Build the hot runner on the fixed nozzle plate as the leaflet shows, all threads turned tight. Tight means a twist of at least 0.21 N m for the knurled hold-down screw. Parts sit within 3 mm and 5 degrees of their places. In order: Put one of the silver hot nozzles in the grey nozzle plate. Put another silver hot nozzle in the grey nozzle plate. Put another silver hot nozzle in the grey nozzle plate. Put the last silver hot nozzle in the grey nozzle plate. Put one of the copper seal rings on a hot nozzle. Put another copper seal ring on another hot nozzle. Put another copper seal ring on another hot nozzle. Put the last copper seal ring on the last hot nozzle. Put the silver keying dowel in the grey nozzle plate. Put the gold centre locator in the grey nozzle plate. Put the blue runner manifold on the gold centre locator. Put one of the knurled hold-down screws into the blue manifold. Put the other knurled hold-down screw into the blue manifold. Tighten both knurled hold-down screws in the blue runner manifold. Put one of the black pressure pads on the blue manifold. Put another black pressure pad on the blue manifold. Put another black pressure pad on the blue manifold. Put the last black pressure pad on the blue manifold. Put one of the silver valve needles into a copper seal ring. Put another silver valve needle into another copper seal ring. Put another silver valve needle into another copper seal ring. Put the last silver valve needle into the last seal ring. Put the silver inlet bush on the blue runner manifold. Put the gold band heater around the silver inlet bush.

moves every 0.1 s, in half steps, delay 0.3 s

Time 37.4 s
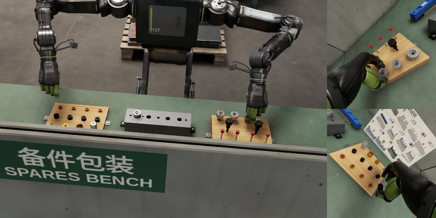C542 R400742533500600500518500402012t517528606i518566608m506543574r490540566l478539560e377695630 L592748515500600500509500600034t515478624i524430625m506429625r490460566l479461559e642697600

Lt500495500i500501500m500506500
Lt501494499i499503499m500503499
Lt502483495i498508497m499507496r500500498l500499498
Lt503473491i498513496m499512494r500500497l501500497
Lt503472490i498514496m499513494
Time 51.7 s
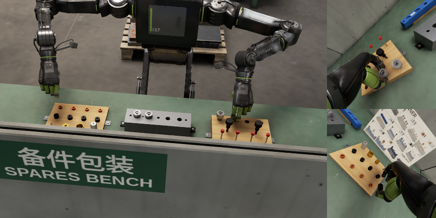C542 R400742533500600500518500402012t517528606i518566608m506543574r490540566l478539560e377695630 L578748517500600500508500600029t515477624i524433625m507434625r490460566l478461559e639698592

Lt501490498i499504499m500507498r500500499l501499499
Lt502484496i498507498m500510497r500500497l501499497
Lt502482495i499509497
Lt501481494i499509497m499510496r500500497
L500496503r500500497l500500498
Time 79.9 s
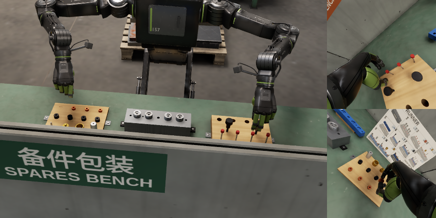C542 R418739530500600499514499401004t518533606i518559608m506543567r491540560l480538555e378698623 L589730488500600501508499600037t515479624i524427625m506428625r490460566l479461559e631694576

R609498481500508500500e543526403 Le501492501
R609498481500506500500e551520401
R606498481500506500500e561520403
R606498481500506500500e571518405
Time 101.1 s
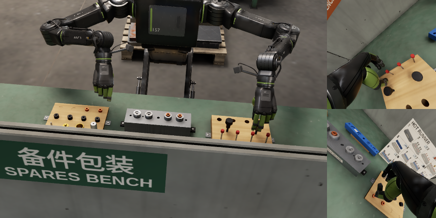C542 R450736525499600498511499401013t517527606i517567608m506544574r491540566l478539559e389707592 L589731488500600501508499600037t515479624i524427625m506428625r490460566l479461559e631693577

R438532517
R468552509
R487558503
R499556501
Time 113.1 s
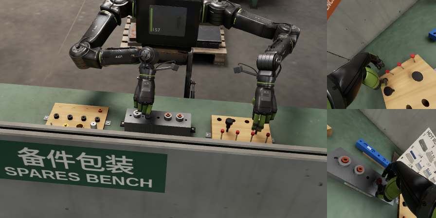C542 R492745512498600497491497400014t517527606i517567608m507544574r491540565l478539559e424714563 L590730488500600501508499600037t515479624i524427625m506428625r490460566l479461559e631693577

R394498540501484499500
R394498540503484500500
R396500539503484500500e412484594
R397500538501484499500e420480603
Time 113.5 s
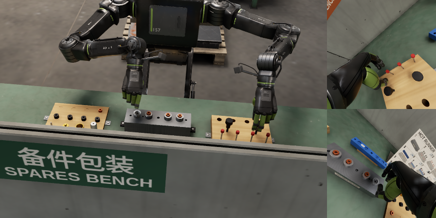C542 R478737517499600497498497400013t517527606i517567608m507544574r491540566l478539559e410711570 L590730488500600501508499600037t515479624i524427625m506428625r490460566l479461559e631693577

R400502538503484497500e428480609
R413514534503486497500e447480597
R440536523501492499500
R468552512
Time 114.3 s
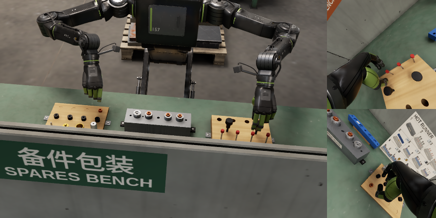C542 R442744530500600500518499402013t517527606i517567608m507544574r491540566l478539559e382706607 L589730488500600500508500600037t515479624i524427625m506428625r490460566l479461559e631693577

R500534503
R499518501
R500506500
hold
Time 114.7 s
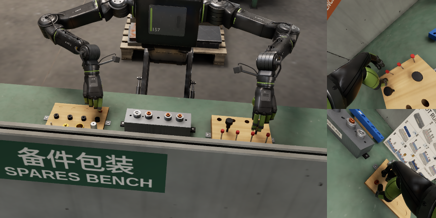C542 R441756530500600500518500402013t517527606i517567608m507544574r491540566l478539559e383710609 L589730488500600501508499600037t515479624i524427625m506428625r490460566l479461559e631693577

hold
R501506501t500501500
R501514501i500498499m500500499r499501499
R501518501t500499500i500499500m499500500r499501500
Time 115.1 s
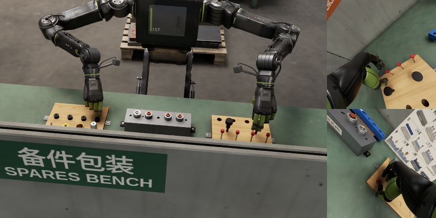C542 R441759530500600500517500402013t517527606i517567608m507544574r491540566l478539559e383711609 L589730488500600501508499600037t515479624i524427625m506428625r490460566l479461559e631693577

R501516501t501500500
R500510503r500500501
R499502501
hold
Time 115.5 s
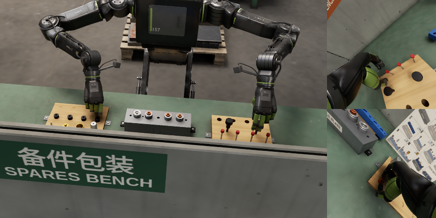C542 R442762530500600500517500402012t517527606i517566607m506544574r490540566l478539559e383712609 L589730488500600501508499600037t515479624i524427625m506428625r490460566l479461559e631693577

Ri500501501
Rt500505500i501496501
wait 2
Ri500495500
Rt500497500i500495500
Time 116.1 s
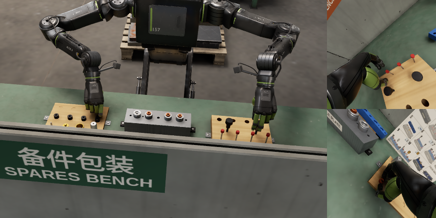C542 R442763530500600499517499402011t518528606i518565607m506544574r490540566l478539559e383712609 L589730488500600501508499600037t515479624i524427625m506428625r490460566l479461559e631693577

hold
Rt500500499i500499499r500500499
Rt500505498i500499499m501500497r500500497l501501498
Ri500498498
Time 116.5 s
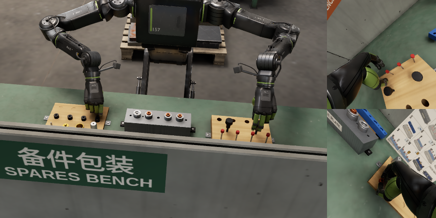C542 R442763530500600499517499402006t518532606i518560608m506544574r490540566l478539559e383712609 L589730488500600501508499600037t515479624i524427625m506428625r490460566l479461559e631693577

Ri500496499m500500497r500500497l501501497
R500500503m500500497r500500497
Rt500503499m500500497l501500498
Rm500500497r500500497l500500498
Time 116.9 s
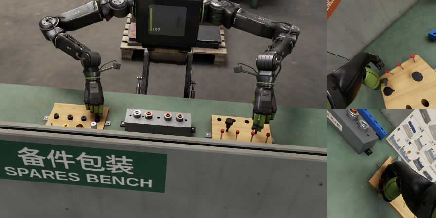C542 R442763530500600499517499402005t518532605i518559607m506544572r490540564l479540558e383712609 L589730488500600501508499600037t515479624i524427625m506428625r490460566l479461559e631693577

Rm500500497l501499499
Ri500497499
Rm500500499l501499500
Rl501499500
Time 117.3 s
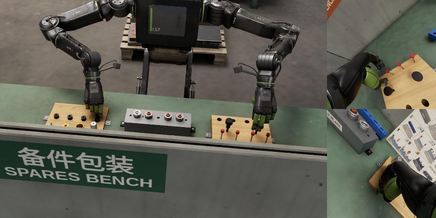C542 R442763530500600499517499402004t518533606i518560607m506544568r490540561l479540555e383712609 L589730488500600501508499600037t515479624i524427625m506428625r490460566l479461559e631693577

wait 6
R499488501
R499474501l500499501
R500450500
R501434501
R501426501
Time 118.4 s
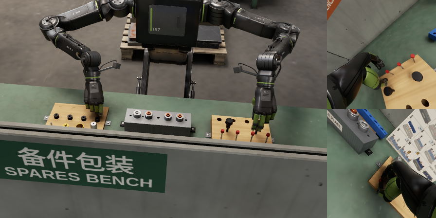C542 R442762530500600500517500402004t518533606i518560608m506544567r490540560l480538555e383712609 L589730488500600501508499600037t515479624i524427625m506428625r490460566l479461559e631693577

R504426499l501499500
R525430492500504500500e509486462
R549442480500510500500e525496432
R574466469500514500500e545508406
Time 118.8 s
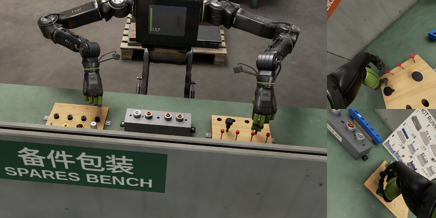C542 R442750530500600499517499402004t518533606i518560608m506544567r490540560l479538555e383709608 L589730488500600501508499600037t515479624i524427625m506428625r490460566l479461559e631693577

R590488463500518500500e563520396
R596496461500518500500e579522396
R596498461500518500500e584514405
R590498463499518499500e586508416
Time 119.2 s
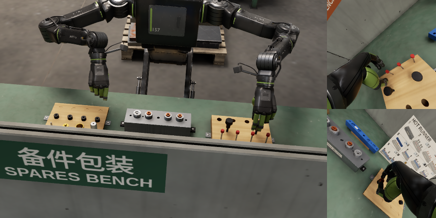C542 R451738526500600499511499401004t518533606i518560608m506544567r490540560l479537555e388708595 L589730488500600500508499600037t515479624i524427625m506428625r490460566l479461559e631693577

R581502468497518500500e581506431
R557518479499512501500
R530534489500506500500
R509534498
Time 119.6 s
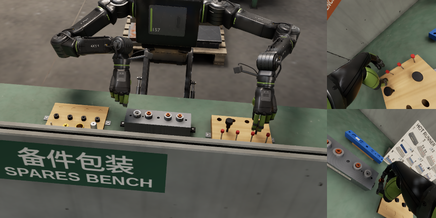C542 R472738516501600500497500400004t518533606i518560608m506544567r490540560l479537555e406711574 L590731488500600501508499600037t515479624i524427625m506428625r490460566l479461559e631693577

R499522501499500499500
hold
hold
hold
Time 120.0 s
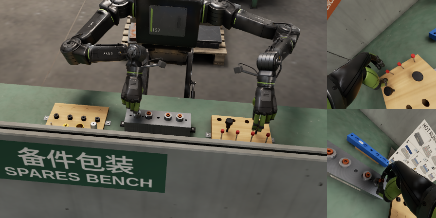C542 R481744513501600500491500400004t518533606i518560608m506544567r490540560l479537555e414714568 L590730488500600501508499600037t515479624i524427625m506428625r490460566l479461559e631693577

R499498501
hold
hold
hold
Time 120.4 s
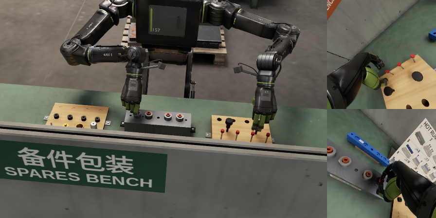C542 R481745513501600499491499400004t518533606i518560608m506544567r490540560l479537555e414715569 L590730488500600501508499600037t515479624i524427625m506428625r490460566l479461559e631693577

hold
R497504503496500498500
R497508503493500498500
R497508503494500500500
R499504501
R499502501
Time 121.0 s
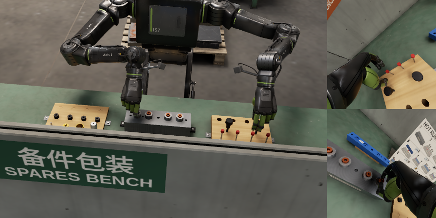C542 R481745513501600498491498400004t518533606i518560608m506544567r490540560l479537555e413715569 L590730488500600501508499600037t515479624i524427625m506428625r490460566l479461559e631693577

R499502501
hold
R499502501
hold
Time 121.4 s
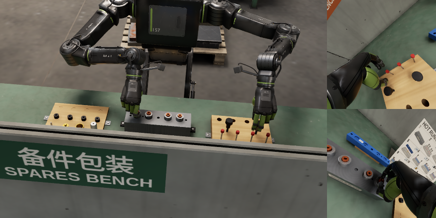C542 R481747513501600496491496401004t518533606i518560608m506544567r490540560l479537555e413716570 L590730488500600501508499600037t515479624i524427625m506428625r490460566l479461559e631693577

hold
Rt500502499i500498499
Rt500501500i500499500
Rt500499500i500501500
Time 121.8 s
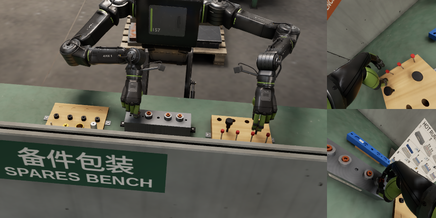C542 R481747513501600496491496401004t518533606i518560607m506544567r490540560l479537555e413717570 L590730488500600500508500600037t515479624i524427625m506428625r490460566l479461559e631693577

Rt500496501i500503500
Rt500494502i499505500
hold
Rt500495501
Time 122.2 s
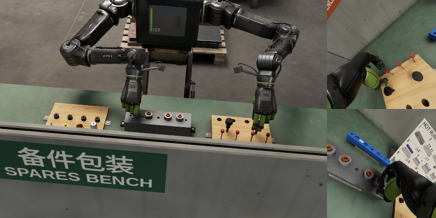C542 R481747513502600496491496401004t518533606i518560607m506544567r490540560l479537555e413717570 L590730488500600501508499600037t515479624i524427625m506428625r490460566l479461559e631693577

Rt500496500
hold
Rt500497500
hold
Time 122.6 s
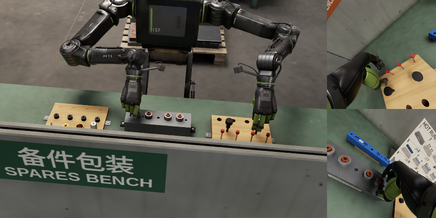C542 R481747513502600496491496401010t518529606i517565608m506544567r490540560l479537555e413717570 L589730488500600501508499600037t515479624i524427625m506428625r490460566l479461559e631693577

Rt499498501
hold
R499494501
R499492501
Rt500501501i500501500
Rm500500504r500500502l500501502
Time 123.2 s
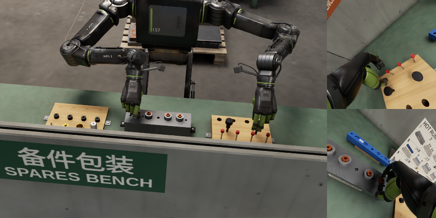C542 R481747513501600496491496401013t517527605i517566608m506544567r490540560l479537555e413717570 L590730488500600501508499600037t515479624i524427625m506428625r490460566l479461559e631693577

Rm500500506r500501503
Rm500500506r500500504
R497496503m500500504r500501503
R497490503r500500502l500501501
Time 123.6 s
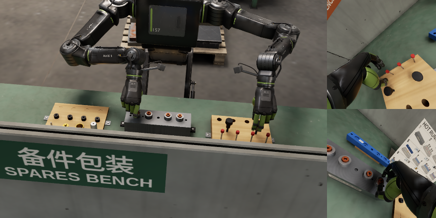C542 R481747513501600496491496401014t517527607i517566608m506544567r490540560l479537556e413716570 L590730488500600501508499600037t515479624i524427625m506428625r490460566l479461559e631693577

R499482501r500500502
R500468503m500500501
R500460503l500501501
R499466501r500500501
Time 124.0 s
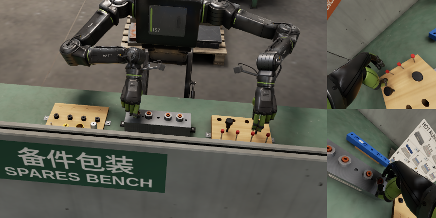C542 R481746513501600496491496401013t517527607i517567608m506544573r490541564l479538557e413716570 L590730488500600501508499600037t515479624i524427625m506428625r490460566l479461559e631693577

R499478501
R497488503l500500501
hold
R499498501
